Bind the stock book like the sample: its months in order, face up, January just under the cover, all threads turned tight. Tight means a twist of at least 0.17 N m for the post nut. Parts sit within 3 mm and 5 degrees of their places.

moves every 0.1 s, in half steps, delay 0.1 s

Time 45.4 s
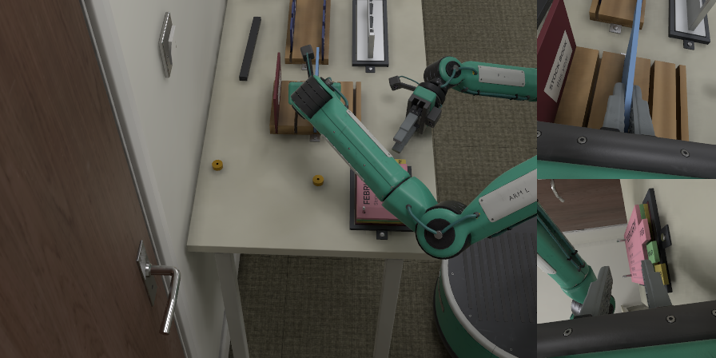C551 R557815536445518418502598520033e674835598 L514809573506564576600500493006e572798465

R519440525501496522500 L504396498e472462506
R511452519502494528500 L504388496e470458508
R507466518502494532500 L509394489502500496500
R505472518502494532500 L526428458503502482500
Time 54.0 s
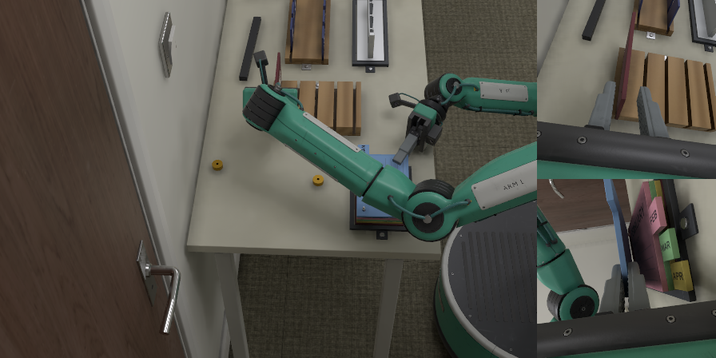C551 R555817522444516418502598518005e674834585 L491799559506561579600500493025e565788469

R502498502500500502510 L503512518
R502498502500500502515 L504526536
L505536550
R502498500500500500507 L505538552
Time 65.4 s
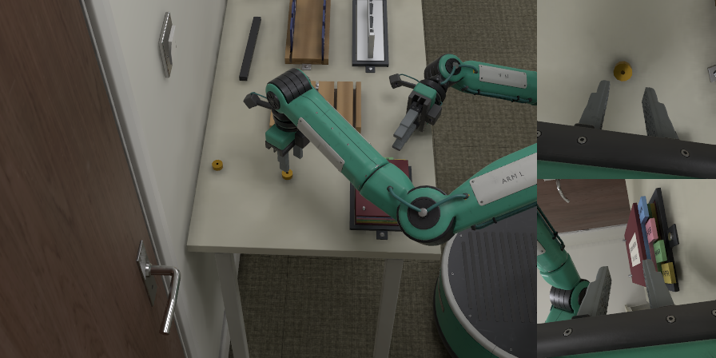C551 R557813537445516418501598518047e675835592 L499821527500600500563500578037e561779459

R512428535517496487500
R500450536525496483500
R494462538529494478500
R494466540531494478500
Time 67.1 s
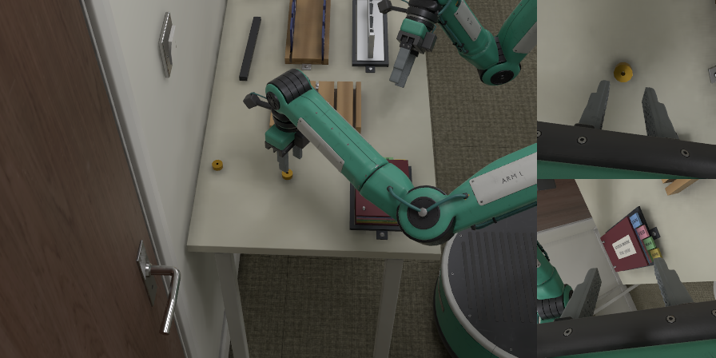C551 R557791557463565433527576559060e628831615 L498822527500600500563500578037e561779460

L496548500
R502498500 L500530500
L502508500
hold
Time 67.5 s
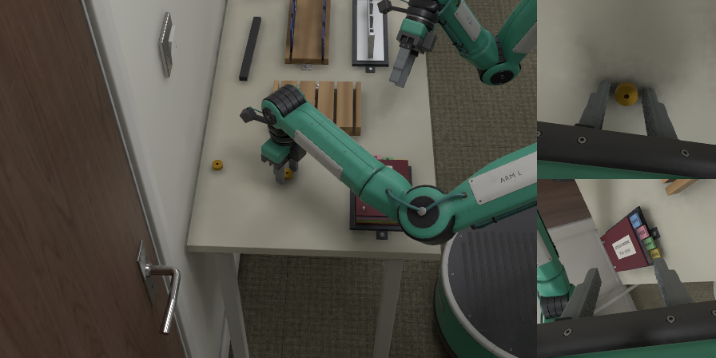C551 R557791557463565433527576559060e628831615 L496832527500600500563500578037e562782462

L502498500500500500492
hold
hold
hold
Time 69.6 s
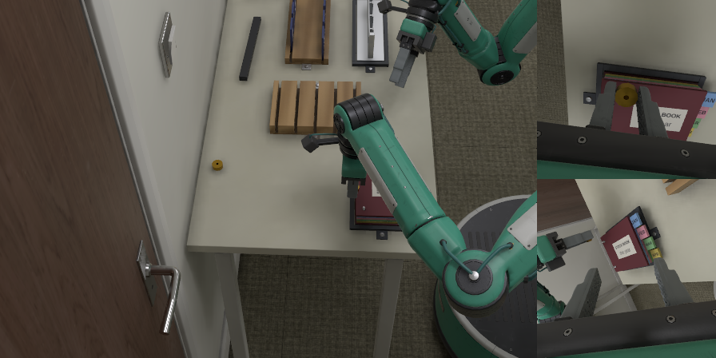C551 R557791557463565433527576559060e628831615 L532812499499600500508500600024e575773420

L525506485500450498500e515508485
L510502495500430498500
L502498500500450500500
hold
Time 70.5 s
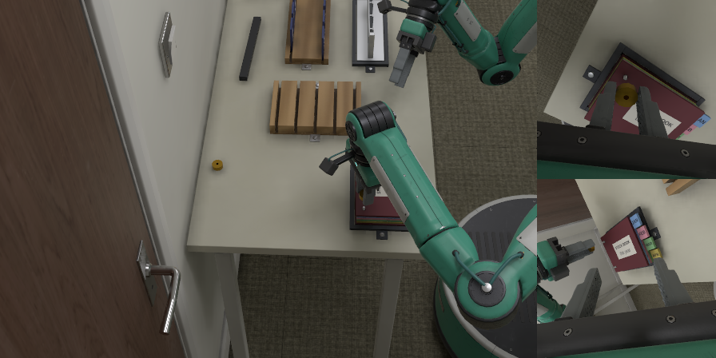C551 R556791556463564433527576559050e628831615 L536813496500600500467500594024e579774415

R423516484520494507500 L500534498
R407520479525494509500 L502524500500502502500
R399520478527494510500 L502518500500516502500
R397520478527494512500 L502514500500534500500
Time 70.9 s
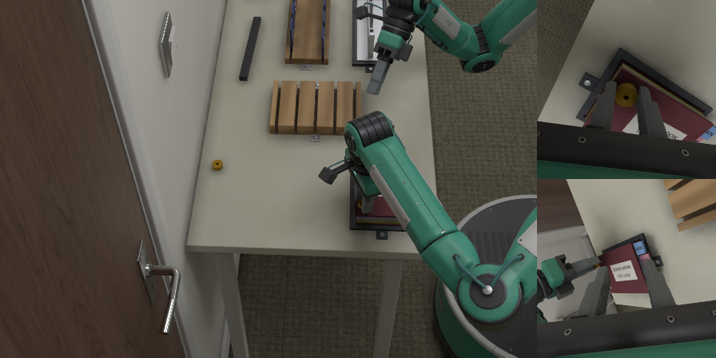C551 R538796552462573443520567572038e610822620 L536821496500600500469500595024e581776415

R397520478527494512500e427460480 L502508502500562500500
R398518476527494512500e430458474 L502502502500588500500
R398518476527494510500e433452476 L502502502500600500500
R397518478527494510500e434448474 L502502502498602500500
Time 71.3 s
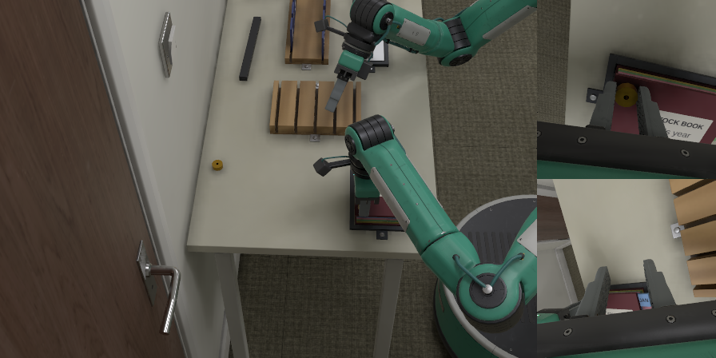C551 R518800547458579455512554583038e598815616 L536822496500600500511500599024e580775414

R397520478527494512500e434446474 L502502502498602500500
R396518476527494512500e429432486 L502502502500602500500
R396516476527492512500e425416492 L502502502500604502500
R397516478527494512500e431410482 L502502502500604502500
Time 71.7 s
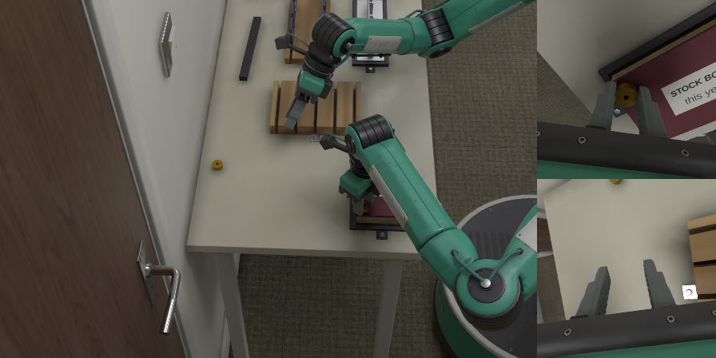C551 R495804542454583470504536593038e583802612 L536822496500600500577500564024e579770414

R397518478527494512500e436408468 L502502502498602500500
R398518476527492510500e439404451 L502502502498602500500
R397518478527492510500e448406427 L502502502500602500500
R403520478525494513500e461414408 L502502502500604502500
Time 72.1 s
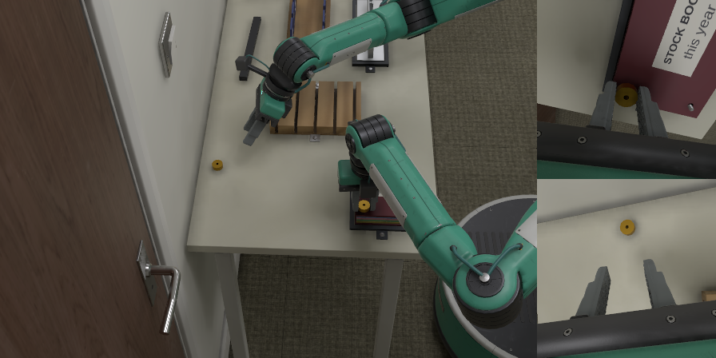C551 R472809537449584484497517599038e569782606 L536822496500600500600500493024e577766413

R433530484521496511500e479438419 L502502500500604502500
R464536494514496507500e491464440 L504502500500602500500
R486524499e498484466 L502502502498602500500
R498506500 L502502502498604502500
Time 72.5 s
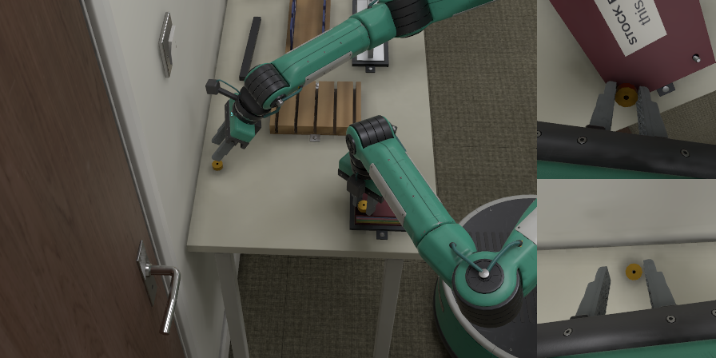C551 R455817534443582496493500600038e563768589 L536822496500600500559500420024e576762412

R502500502500500502500 L502502502500602502500
R504500502 L502502502500602500500
L502502502498604500500
L502502502498604500500
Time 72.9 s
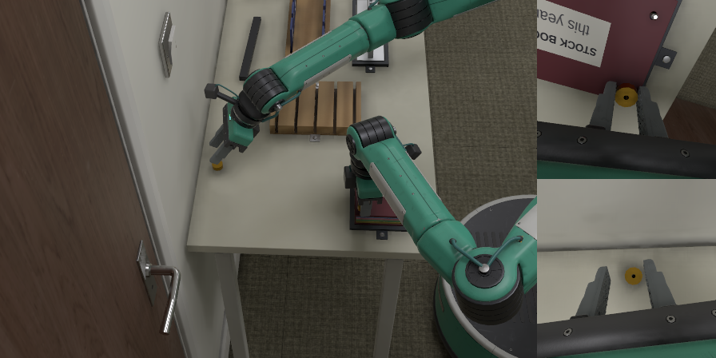C551 R455817534442582496493500600038e563769589 L536822496500600501497501400024e576760412

R502498502 L502502502498602500500
L502502502500596500500
L502502502500560500500
L504502502500522500500
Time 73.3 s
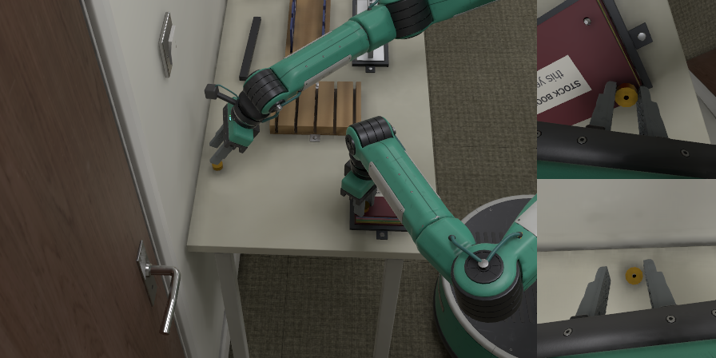C551 R455817534443582496493500600038e563768589 L536822495500600501429501429024e576757412

hold
hold
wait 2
R504496504
hold
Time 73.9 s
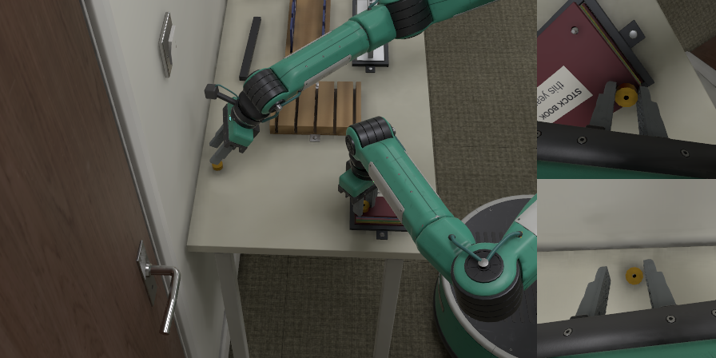C551 R455817534443582496493500600038e563768589 L536822495500600501423501436024e575757411

hold
hold
R502520508 L504502504500454500510
R501542510 L502502504500408500500
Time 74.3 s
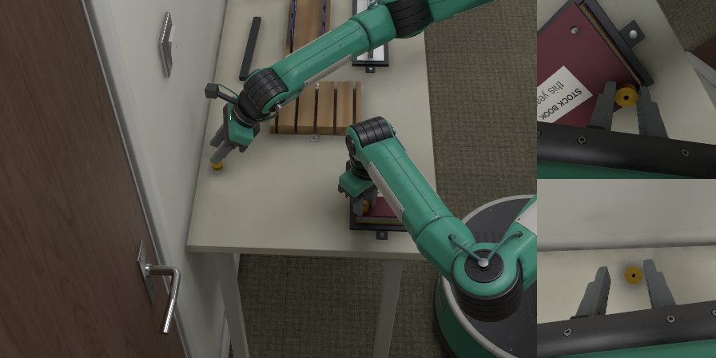C551 R455817534443582496493500600038e563769589 L536822495500600501423501436024e576757411

R501552510 L502500502500390500500
R502544504500500500492 L502496502500390500500
R506528502 L504496502500390500500
R506506502500500500486 L502498502502390500500
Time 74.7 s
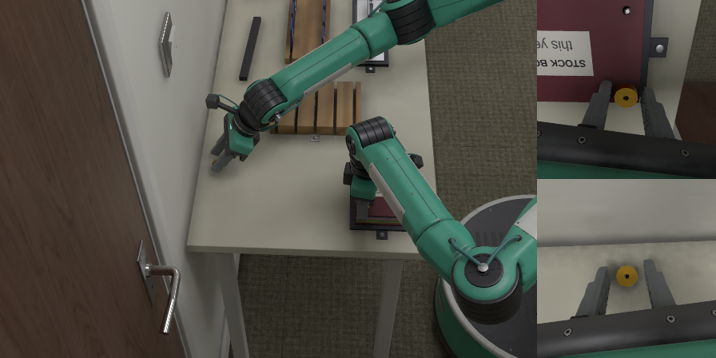C551 R454827535443582496493500600031e565772587 L536822495500600500487500401034e576760412

L502498502502390500500
R502496502 L502498502500390500500e500510504
L502498502500392500500
R504492502498500500491 L500496502500392500500
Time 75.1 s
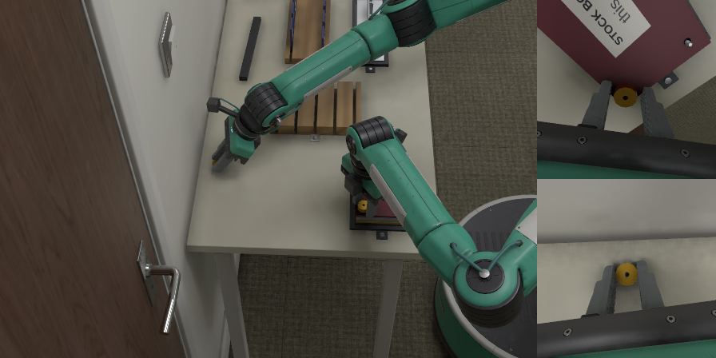C551 R455828535443582497493499600023e565772586 L537822496500600500564500423034e577763412

R504468502 L502496502500390500500
R502442504 L502496502500390500500
R502426502 L502498502502390500500
R502432502 L502498500500390500500
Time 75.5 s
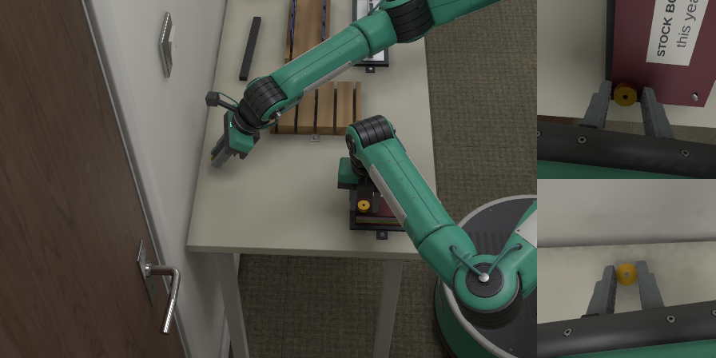C551 R454822535443582496493500600023e564770589 L536822496500600500600500495034e578767413

R502458502 L502498500500390500500
R504486500 L502498502500390500500
L502498502500392500500
L500496502500392500500
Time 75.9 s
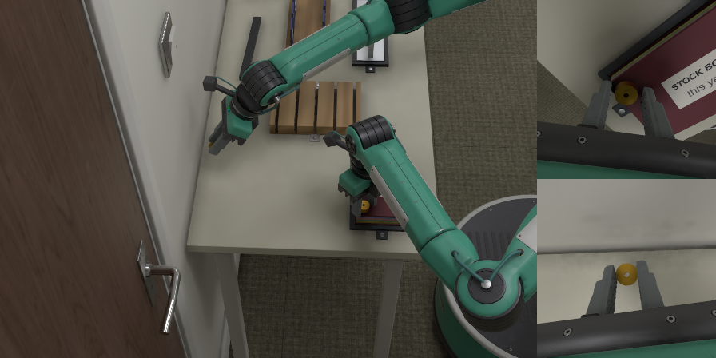C551 R455813535443582496493500600023e563767591 L537822495500600500571500570034e579771413

L502498502500390500500
L502498502500390500500
L502498502500390500500e502516506
L502498502500390500500
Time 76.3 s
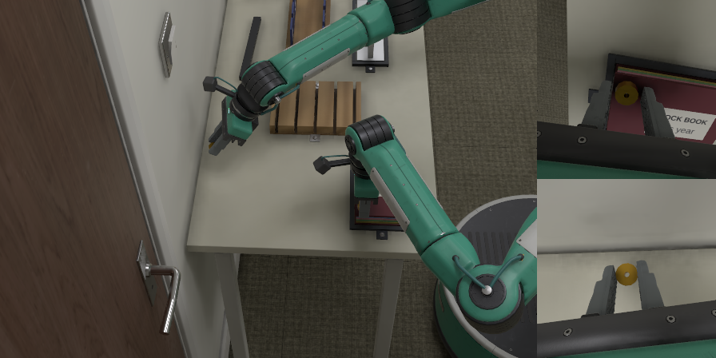C551 R455813535443582496493500600023e563767591 L536822496501600500497500600034e581776415

R502496504 L502498502500390500500
L502498502500390500500
L504498502500392500500
L502498502500392500500
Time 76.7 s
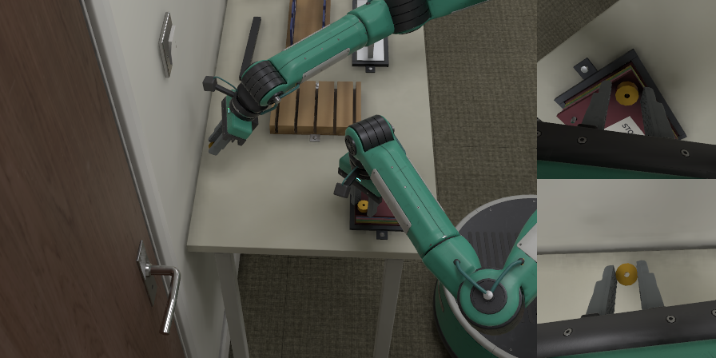C551 R455813535443582496493500600023e563767591 L536822496501600500424500565034e582780416

L502498500500390500500
L502498502500398500500
L502498502500436500500
hold
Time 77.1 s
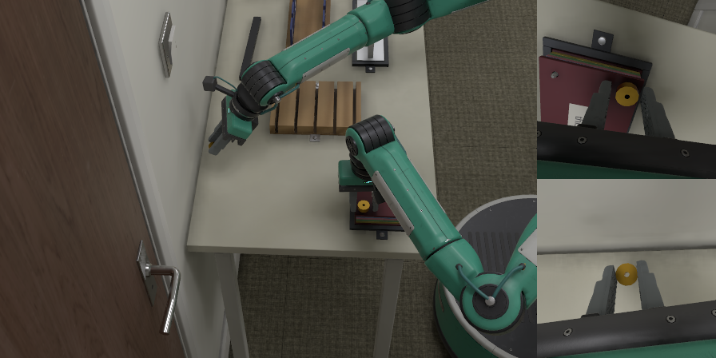C551 R455813535443582496493500600023e563767591 L536822496500600500400500491034e584786418

hold
L502498502500500500500
hold
R508496502 L502498502500508500484
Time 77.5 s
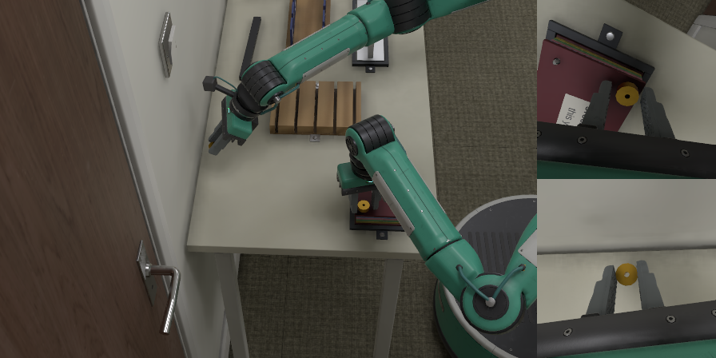C551 R455813535443582496493500600023e563767591 L536822496500600501402500481034e584787419

R528492506 L502498502498546500500
R551490511 L502498502498586500500
R577486518 L502500502498606500500
R595482519500500500500 L502500502500610500500
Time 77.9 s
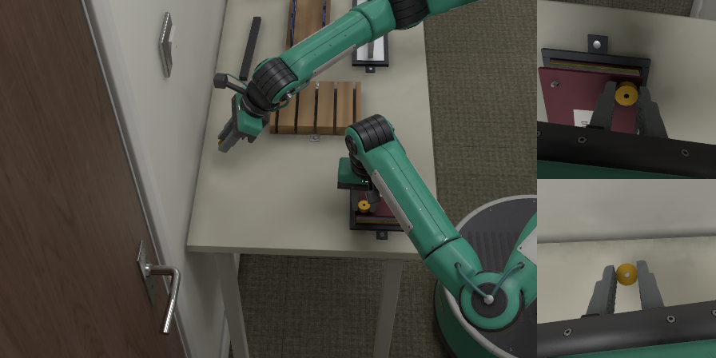C551 R465812537443582496493500600023e564772603 L536822496501600500406501534024e583783417

R603484520 L502500502500610500490
R603484520 L502500502500610502500
R605484520 L502500502500610502500
R605482520 L502500502500610500500
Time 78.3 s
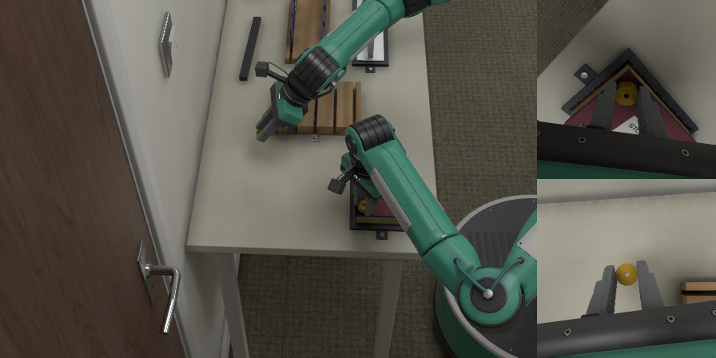C551 R484809541442582496493500600023e567777617 L536822496500600500452500588024e581779416

R605484520500500500500e527526549 L502500502500610500500
R605484520 L502502502498610502500
R605484520 L502502502498610502500
R603484520 L502502502500610500500
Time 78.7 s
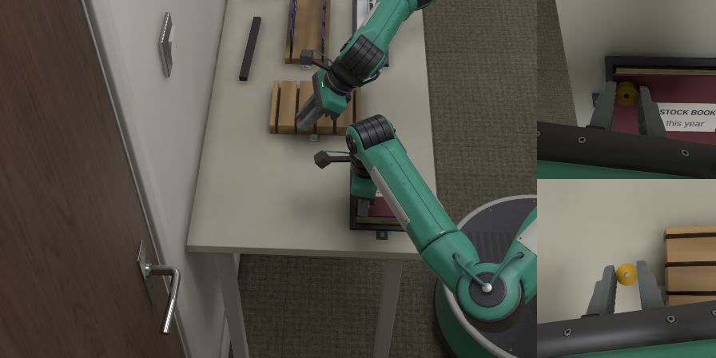C551 R510805545442582496493500600023e575783631 L536822496500600500542500591023e580772414

R603484518e514496539 L502502502500610500500
R605484518e504476542 L502502502498610500500
R605482520e498460542 L502502502498610500500
R605482520e496454538 L502502502500610500500
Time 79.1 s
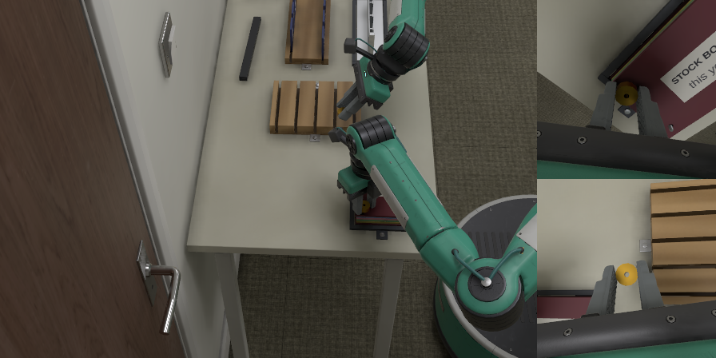C551 R529803549442582496493500600023e577781638 L536822496500600500592500540023e579769413

R605482518e490440533 L502502502500610500500
R601484516e485436525 L502502502498610500500
R585488515e487446517 L502502502498610500500
R565490512e486450509 L502502502500610500500
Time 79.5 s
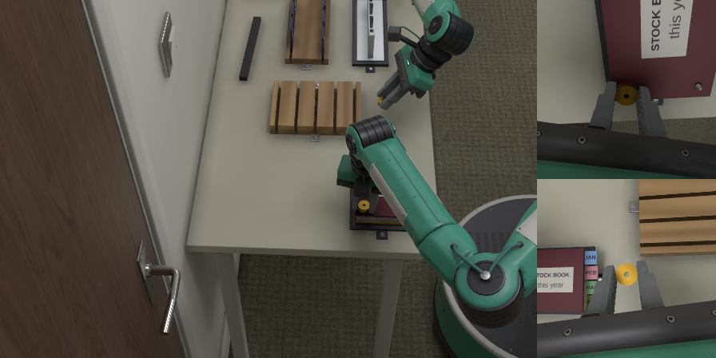C551 R551799552442582496493500600023e575770645 L536822496500600500592500460023e577765412

R539494508e490468505 L502502502500610500500
L502502502500610500500
L502502502500610500500
L502502502500610500500
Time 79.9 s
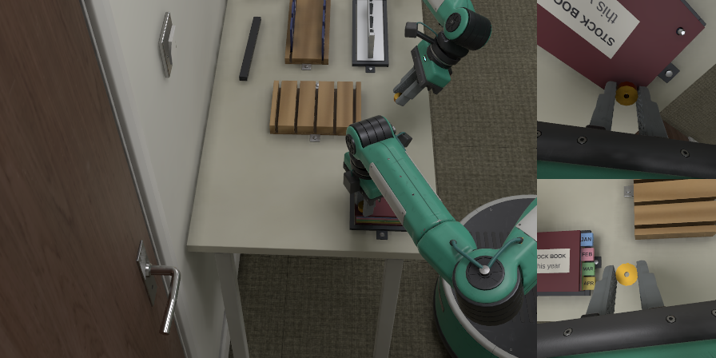C551 R558799554443582496493500600023e573763646 L536822496500600500523500403023e576761412

L502502502500610500500
L502502502500610500500
L502502502498610502500
L502502502498602502500
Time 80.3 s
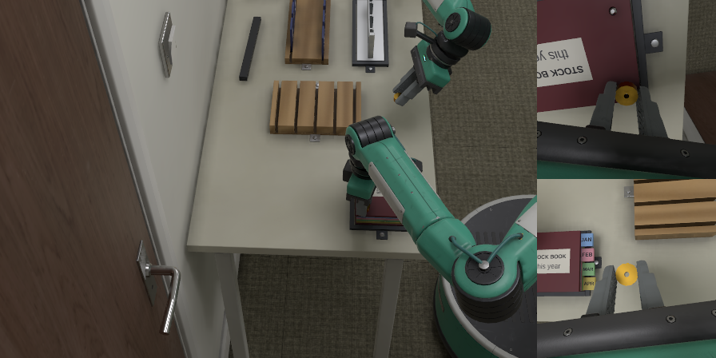C551 R557799554443582496493500600023e573763646 L536822496500600500453501412023e576759412

L502502502500564500500
hold
hold
hold
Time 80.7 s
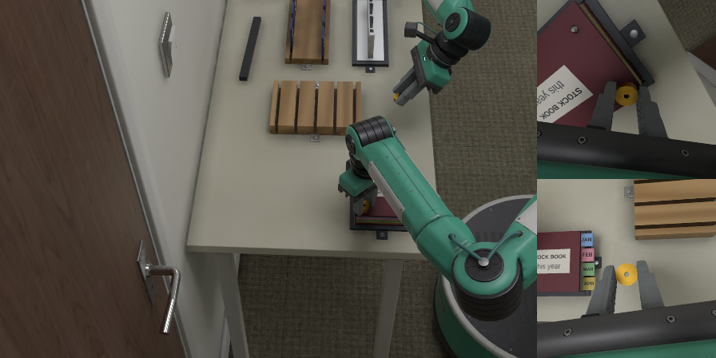C551 R557799554443582496493500600023e573763646 L536822496500600500423500436023e575757412

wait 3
R500500500
hold
R502498500
hold
L502500502500492500510
L502500502500454500500
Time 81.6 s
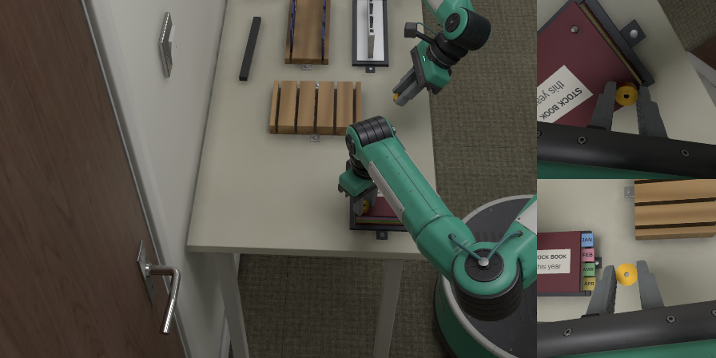C551 R557799554443582496493500600023e573763646 L536822496500600500423500436023e575757412

L502500502500412500500e498508506
L502498502500392500500
L502496502500390500500
L502498500500390500500
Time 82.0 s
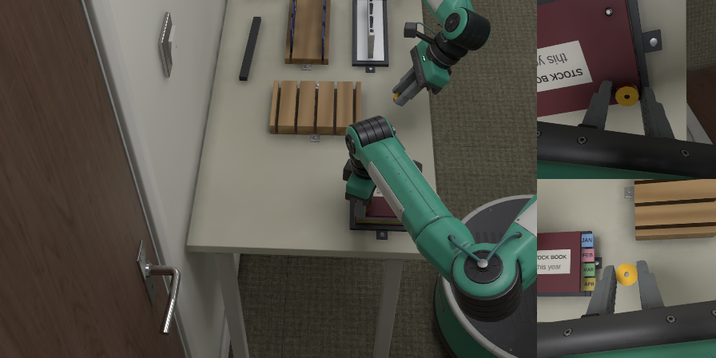C551 R557799554443582496493500600023e573763646 L536822496500600500467500406033e576759412

L500496500502390500500
L500496500502390500500
L502498500500392500500
L502498502500392500500
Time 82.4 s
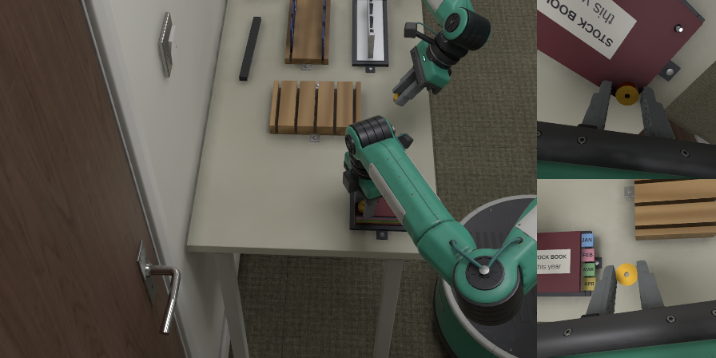C551 R557799554443582496493500600023e573763646 L536822496500600500556500417033e577763412

L502498502500390500500
L502498500500390500500
L502498500500390500500e502514504
L502498502500390502500
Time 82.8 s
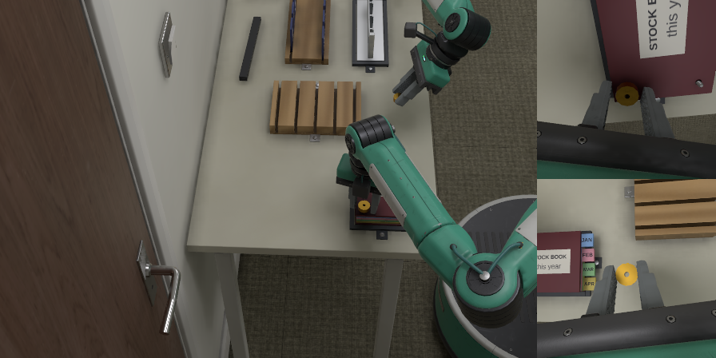C551 R557799554443582496493500600023e573763646 L536822496500600500597500474033e578766413

L502498502500390500500
L502498500500390500500
L502498500500390500500
L502498502500392500500
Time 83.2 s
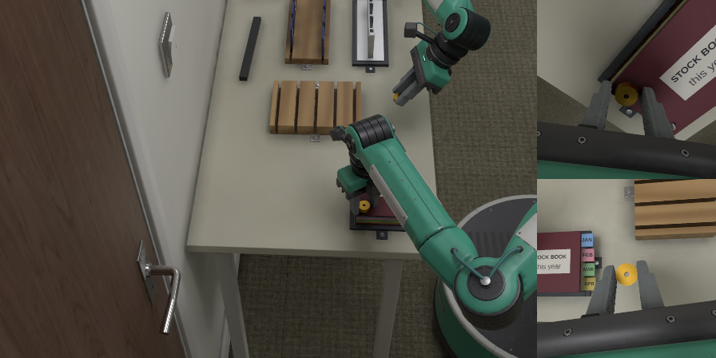C551 R557799554443582496493500600023e573763646 L536822496500600500584500554033e578770413

L502498502500392500500
L502500500500390500500
L502498500500390502500e504516504
L502498500500390502500
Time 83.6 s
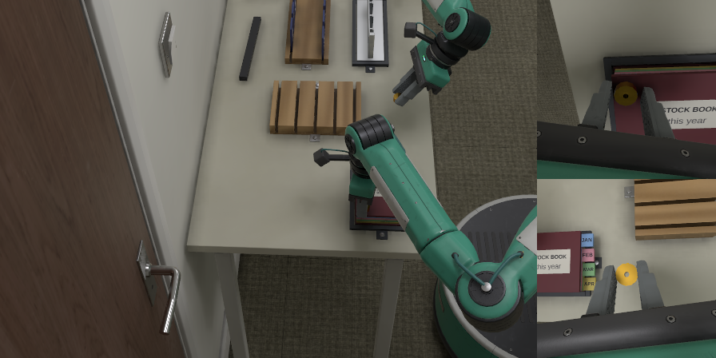C551 R557799554443582496493500600023e573763646 L536822496501600500518500598033e580774414

L502498500500390500500
L502498502502390500500
L502498502502390500500
L502500500500390500500
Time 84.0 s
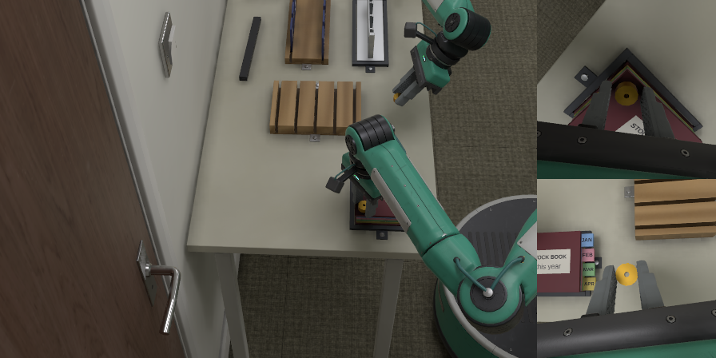C551 R557799554443582496493500600023e573763646 L536822496500600500439500580033e581779415

L502498500500392500500
L502498502500392500500
L502498502500398500500
L502498500500436500500
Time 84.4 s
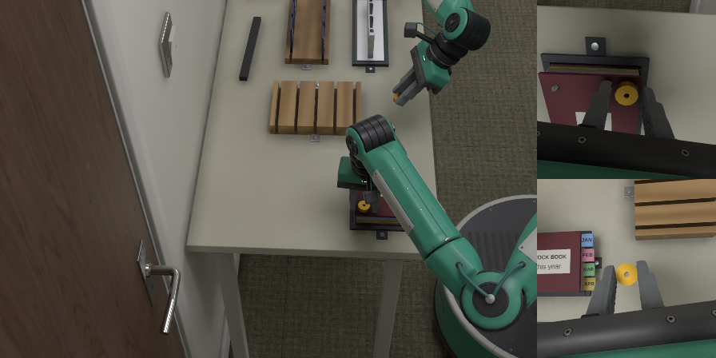C551 R557799554443582496493500600023e573763646 L536822496500600500400500510033e583784418

L502498500500478500500
L502498500500496500500
hold
hold
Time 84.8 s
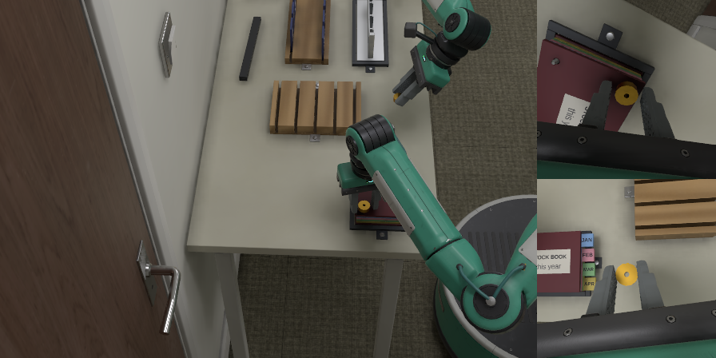C551 R557799554443582496493500600023e573763646 L536822496500600500402500481033e584787419

L500498502500546500484
L500498502500592500500
L502498500500610500500
L502498500498610500500
